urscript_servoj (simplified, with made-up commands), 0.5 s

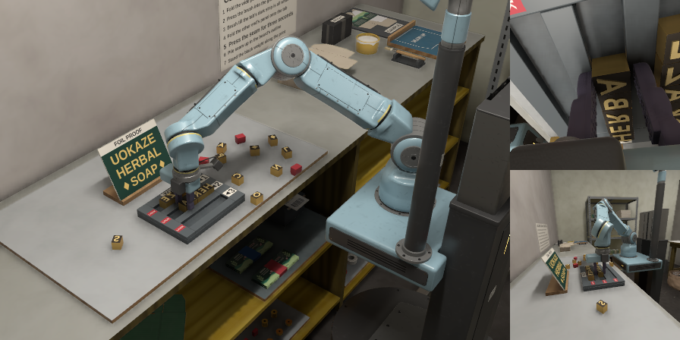R joints -26 53 43 82 -58 71 -33, 442 459 51, 0 0 -100, 100 0 0, 30. Torso joints 439. Camera -496 1366 1064, 51 -64 -57, -78 -62 0
servoj([-0.4583, 0.9181, 0.7550, 1.4301, -1.0193, 1.2469, -0.5708])
rq_move(149)
set_torso([0.439])

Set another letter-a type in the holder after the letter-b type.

servoj([-0.4564, 0.8995, 0.7595, 1.4255, -1.0117, 1.2691, -0.5872])
rq_move(140)
